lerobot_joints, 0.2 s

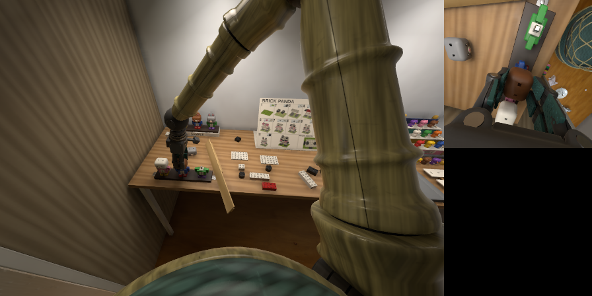R joints 140 7 33 114 -40 -33 -15, 648 27 871, 7 11 -99, -94 34 -2, 45. Torso joints 521. Base. Head -16 41. Camera 131 -24 1377, 72 -21 -66, -28 -96 0
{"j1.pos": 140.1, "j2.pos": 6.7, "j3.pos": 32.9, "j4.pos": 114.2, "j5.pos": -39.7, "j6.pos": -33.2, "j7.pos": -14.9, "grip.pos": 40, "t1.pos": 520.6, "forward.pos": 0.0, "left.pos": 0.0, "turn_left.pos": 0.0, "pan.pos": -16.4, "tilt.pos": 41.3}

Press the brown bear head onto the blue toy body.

{"j1.pos": 139.5, "j2.pos": 6.2, "j3.pos": 32.4, "j4.pos": 114.1, "j5.pos": -40.0, "j6.pos": -32.2, "j7.pos": -14.8, "grip.pos": 30, "t1.pos": 520.7, "forward.pos": 0.0, "left.pos": 0.0, "turn_left.pos": 0.0, "pan.pos": -16.2, "tilt.pos": 41.3}
